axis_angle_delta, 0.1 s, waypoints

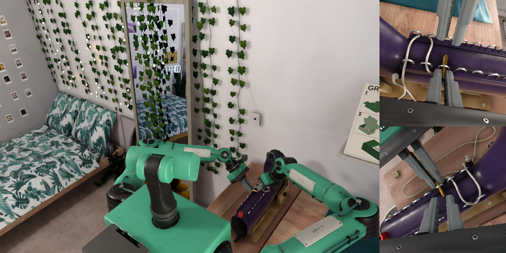R 635 -6 936, 1 52 -85, 91 -36 -21, 13. L 635 48 897, -1 -73 -68, -100 1 1, 6. Base. Camera -308 -469 1903, 63 58 -51, 63 -77 -10

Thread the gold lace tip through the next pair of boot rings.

right position: 0.0 0.4 -0.8; rotation: 0.00 -0.50 0.86 12.1
left position: 0.0 -0.2 0.0; rotation: -0.96 -0.06 -0.29 0.2; gripper: 0.0
base: 0.0 0.0 0.0
